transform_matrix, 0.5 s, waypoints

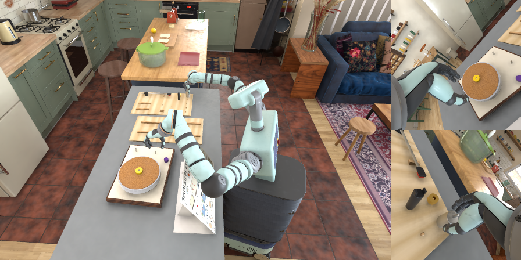R 663 -507 57, 0 0 -100, 65 -76 0, 41, tips 13 13 105, 20 66 105, 5 66 106. L 504 332 322, 0 0 -100, -98 -20 0, 43, tips 12 -12 104, 20 -67 105, 6 -67 105. Base. Camera 111 970 1089, 23 -70 -68, -95 -32 1
right matrix: 0.762 0.647 0.001 0.663 0.647 -0.762 0.001 -0.507 0.001 0.000 -1.000 0.057; gripper: 0.041; thumb: 0.013 0.013 0.105; index: 0.020 0.066 0.105; middle: 0.005 0.066 0.106
left matrix: 0.197 -0.980 0.000 0.504 -0.980 -0.197 -0.005 0.332 0.005 0.001 -1.000 0.322; gripper: 0.043; thumb: 0.012 -0.012 0.104; index: 0.020 -0.067 0.105; middle: 0.006 -0.067 0.105
base: 0.000 0.000 0.000

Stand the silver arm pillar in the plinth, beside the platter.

right matrix: 0.762 0.647 0.000 0.662 0.647 -0.762 0.001 -0.507 0.001 -0.001 -1.000 0.052; gripper: 0.026; thumb: 0.012 0.017 0.105; index: 0.020 0.055 0.105; middle: 0.005 0.056 0.106
left matrix: 0.197 -0.980 0.001 0.504 -0.980 -0.197 -0.006 0.332 0.006 0.000 -1.000 0.322
